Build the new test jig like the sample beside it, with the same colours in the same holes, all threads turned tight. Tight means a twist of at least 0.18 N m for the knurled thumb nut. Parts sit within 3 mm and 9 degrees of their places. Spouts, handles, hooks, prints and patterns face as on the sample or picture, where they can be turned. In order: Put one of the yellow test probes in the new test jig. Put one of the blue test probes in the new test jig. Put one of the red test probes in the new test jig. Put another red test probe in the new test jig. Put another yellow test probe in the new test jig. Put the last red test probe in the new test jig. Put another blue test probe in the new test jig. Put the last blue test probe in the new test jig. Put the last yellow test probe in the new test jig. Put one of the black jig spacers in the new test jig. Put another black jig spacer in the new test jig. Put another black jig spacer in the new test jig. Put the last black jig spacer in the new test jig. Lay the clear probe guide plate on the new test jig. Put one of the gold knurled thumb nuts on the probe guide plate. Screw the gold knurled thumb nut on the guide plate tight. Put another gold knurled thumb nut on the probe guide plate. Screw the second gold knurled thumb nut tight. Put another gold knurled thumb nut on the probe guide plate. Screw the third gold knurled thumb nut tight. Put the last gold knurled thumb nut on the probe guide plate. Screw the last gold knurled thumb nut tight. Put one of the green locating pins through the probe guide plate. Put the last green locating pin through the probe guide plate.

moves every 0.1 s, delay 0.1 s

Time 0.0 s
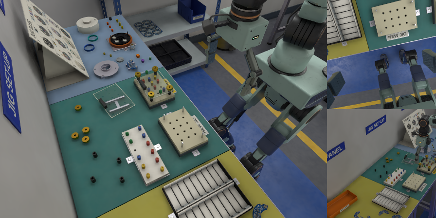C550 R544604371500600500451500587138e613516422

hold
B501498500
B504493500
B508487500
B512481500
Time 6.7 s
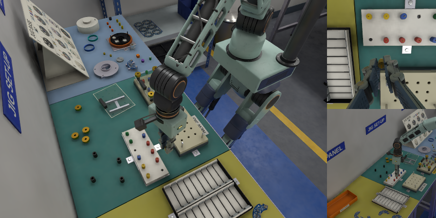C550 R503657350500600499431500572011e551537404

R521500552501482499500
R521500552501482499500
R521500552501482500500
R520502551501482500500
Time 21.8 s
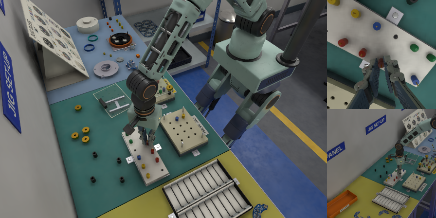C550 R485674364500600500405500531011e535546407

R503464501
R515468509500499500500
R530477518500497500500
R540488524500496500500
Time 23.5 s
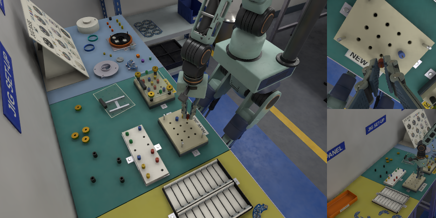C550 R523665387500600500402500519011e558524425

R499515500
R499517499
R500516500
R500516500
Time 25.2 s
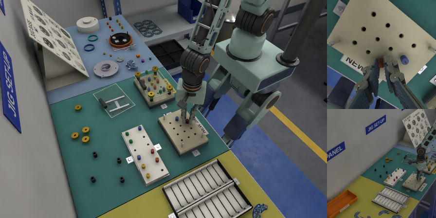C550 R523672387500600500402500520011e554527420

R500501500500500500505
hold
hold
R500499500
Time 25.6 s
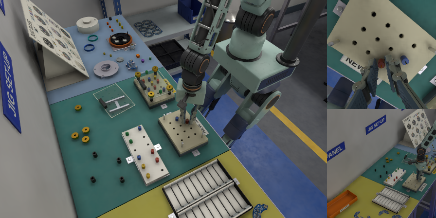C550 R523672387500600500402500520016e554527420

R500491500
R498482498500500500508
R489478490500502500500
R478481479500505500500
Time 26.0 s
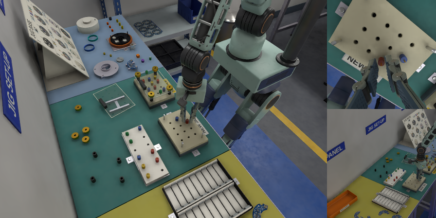C550 R523668386500600500402500520018e556525422

R467489470501507500500
R462497465501508500500
R459501462500509500500
R459501462499509500500
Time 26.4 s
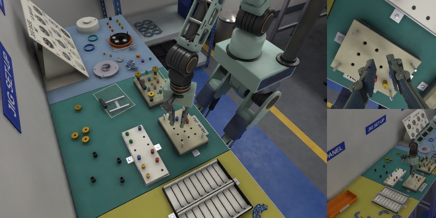C550 R510663375500600501404500529024e552529418

R460501463499509501500
R462503466499509501500
R473511475499506501500
R485517487499503501500
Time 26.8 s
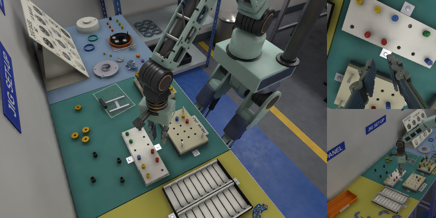C550 R493664359501600501409500542024e542540407

R495512495
R499504499
hold
R500500500500500500500
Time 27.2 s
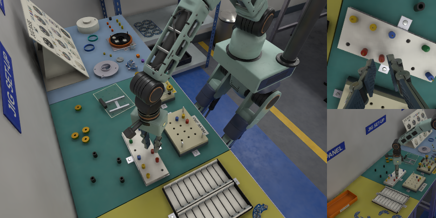C550 R489668355500600500410500544024e539545404

hold
hold
R500505501
R500510501
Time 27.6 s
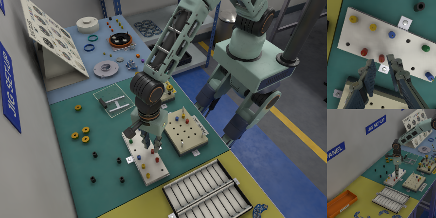C550 R489668355500600500410500544024e539545404

R501512501
R501512500
R500512500
R500510500
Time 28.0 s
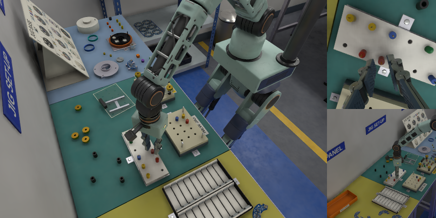C550 R490673355500600500410500544024e538547403

R500505500
R500502500
hold
R500500500500500500475
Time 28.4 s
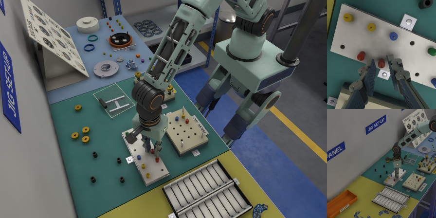C550 R490676355500600500410500544024e537549402

hold
hold
hold
hold
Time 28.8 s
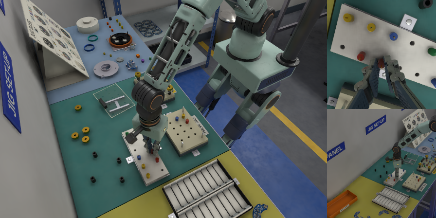C550 R490676355500600500410500544012e537549402

hold
hold
hold
R500493500
R500484500
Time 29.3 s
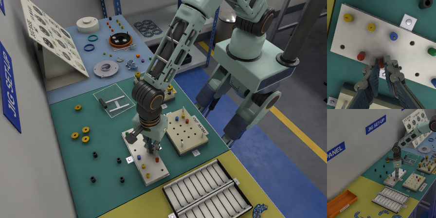C550 R490676355500600500410500544011e537549402

R500474500
R500467502
R505467510
R511472521
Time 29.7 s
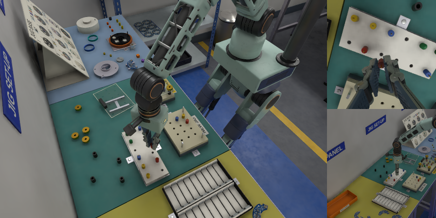C550 R490664356500600500410500544011e540543405

R518483531
R522493538
R523500541
R522501542
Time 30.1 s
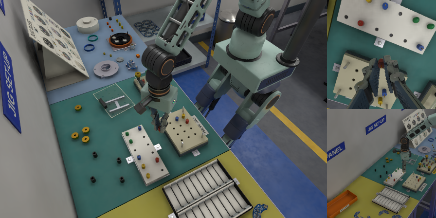C550 R498658370500600499410500544011e547533415

R521505538
R519510534
R512515521
R505517509
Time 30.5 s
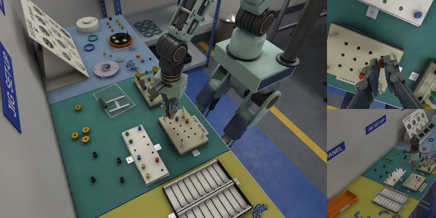C550 R506661386500600499410500544011e552526424

R501512501
R500505500
hold
hold
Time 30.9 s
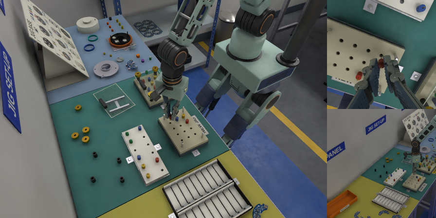C550 R507665387500600500410500544011e550528422

hold
R499507499
R499514498
R499517498
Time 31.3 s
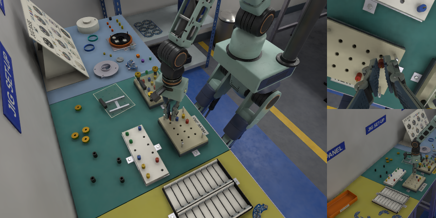C550 R507667387500600500410500544011e550528422

R500515499
R500515500
R500515500
R500511500
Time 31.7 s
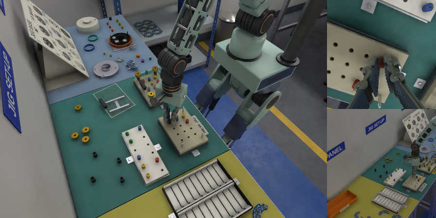C550 R506672386500600500410500544011e546531419

hold
hold
R500507500
R500504500
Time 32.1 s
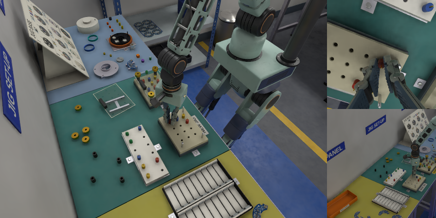C550 R506672386500600500410500544011e546532419

R500501500
R500500500
hold
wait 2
R500501500500500500510
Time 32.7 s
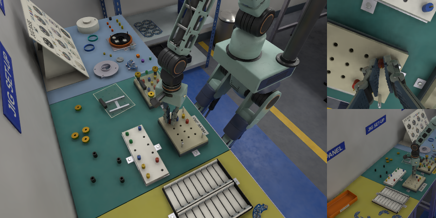C550 R506672386500600500410500544011e546531419

R500501500500500500505
hold
hold
R500499500
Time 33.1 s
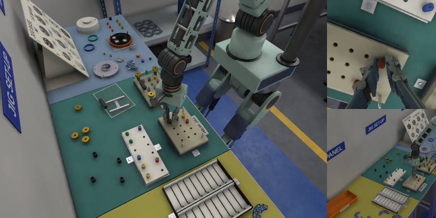C550 R506673386500600500410500544017e546531419

R500491500
R499481498500499500508
R494476489
R487477478500498500500
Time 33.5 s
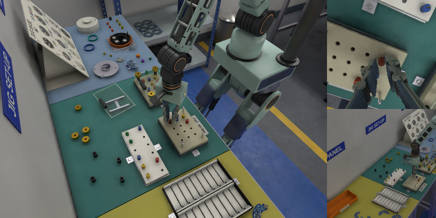C550 R506669386500600500410500544018e548530421

R481486466500497500500e497508485
R477496457500496500500
R476501453500496500500
R475501454500496500500
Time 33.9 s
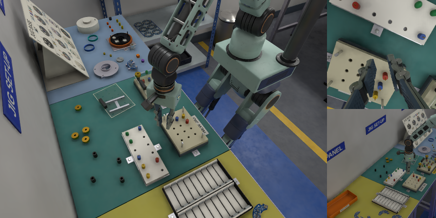C550 R499662372500600500408500540025e547533415

R475500454500496500500
R475501453499496501500
R475503454499496501500
R477506458499496501500
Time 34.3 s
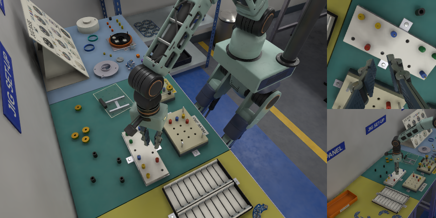C550 R488662352501600501406500534025e540544404

R485513472
R492518486
R497512496
R499504499
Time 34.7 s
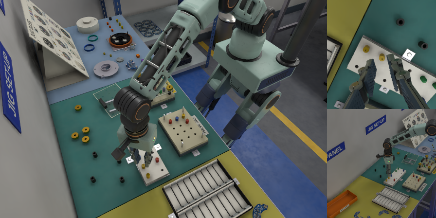C550 R482667340500600501405500531025e534557396

hold
hold
hold
R500505500
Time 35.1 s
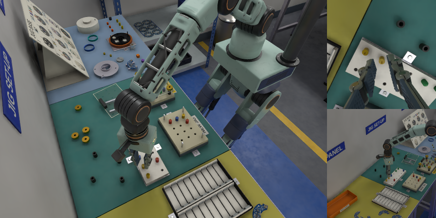C550 R481668339500600500405500531025e534557396

R501510501
R501513501
R500512500
R500512500
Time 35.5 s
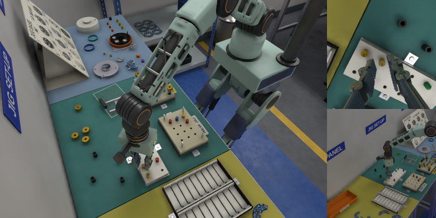C550 R482672340500600500405500531025e534559396

R500510500
R500506500
hold
hold
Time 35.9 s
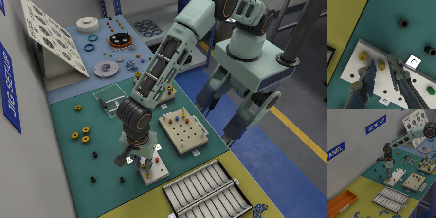C550 R482676339500600500405500531024e533561395

R500500500500500500475
hold
hold
hold
hold
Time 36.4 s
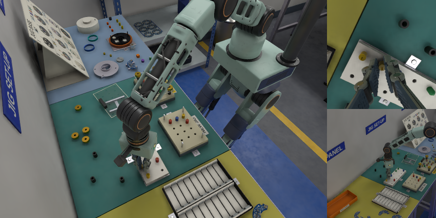C550 R482676339500600500405500531012e533561395

hold
hold
hold
R500493500
R500484500
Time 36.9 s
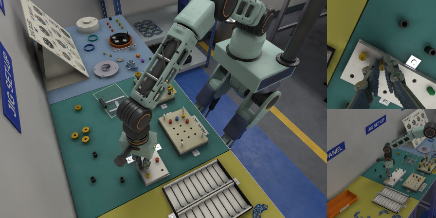C550 R482676339500600500405500531011e533561395

R500472500
R502464503
R512468514
R522478526
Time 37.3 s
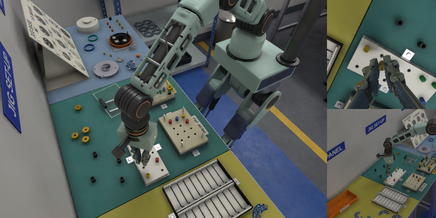C550 R482663340499600500405500531011e535555398

R529489535
R532496539
R533500540
R533500540
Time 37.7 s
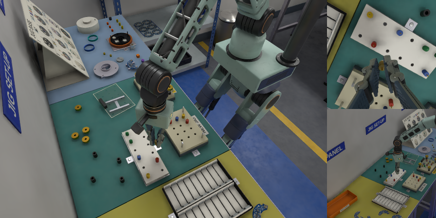C550 R495659356499600499405500531011e543540407

R533500540
R533500540
R532502539
R529505535
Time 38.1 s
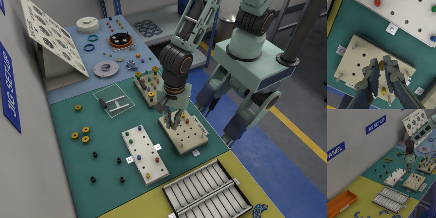C550 R509659373499600499405500531011e552529418

R519512523
R509517511
R502513503
R501506501
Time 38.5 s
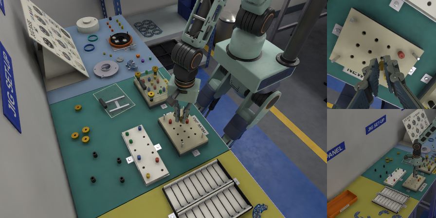C550 R516665382500600500405500531011e555526422

hold
hold
hold
R499506500
R499514499
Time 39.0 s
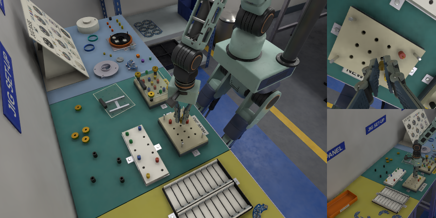C550 R516665382500600500405500531011e554527421

R500517499
R500516500
R500514500
R500514500
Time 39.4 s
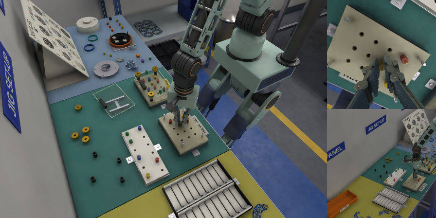C550 R516672382500600500405500531011e551529418

R500511500
R500512500
hold
hold
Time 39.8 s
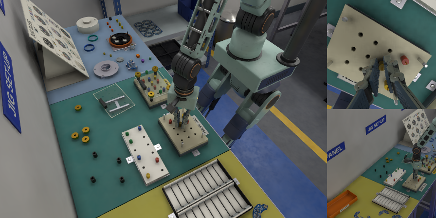C550 R516672382500600500405500531011e550530417

R500507500
R500503500
R500501500
R500499500
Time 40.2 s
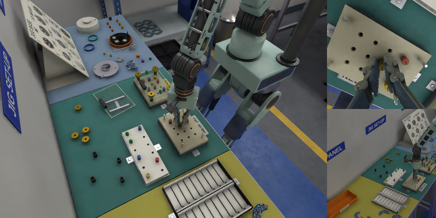C550 R516672382500600500405500531011e550530417

hold
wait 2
R500500500
R500501500500500500510
R500501500500500500505
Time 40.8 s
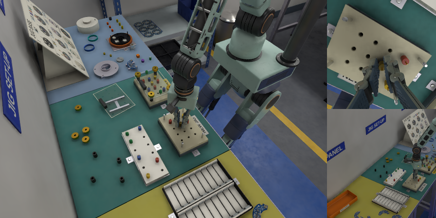C550 R516672382500600500405500531011e550530417

hold
hold
R500499500
R500491500
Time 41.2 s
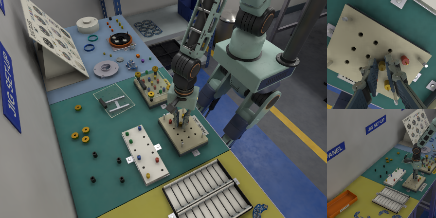C550 R516672382500600500405500531016e550530417

R499482498500499500508
R493478489
R485480478500498500500
R478488466500496500500
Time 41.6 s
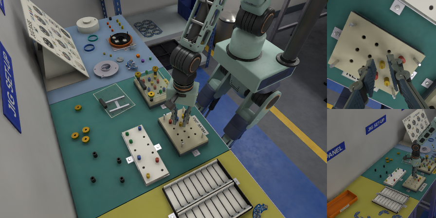C550 R514665379500600500405500530024e553528420

R474496459500495500500
R473501456500495500500e484522474
R473502456500496500500
R473502457500496500500
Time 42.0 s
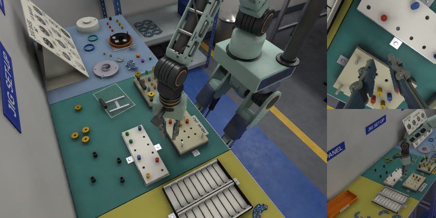C550 R503663361500600500403500523024e548534412

R474504461499496500500
R482510473499497501500
R491515486
R497512495
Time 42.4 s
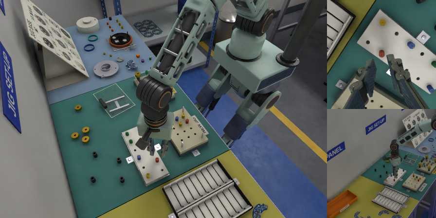C550 R494666347501600501402500518024e541545402

hold
hold
hold
hold
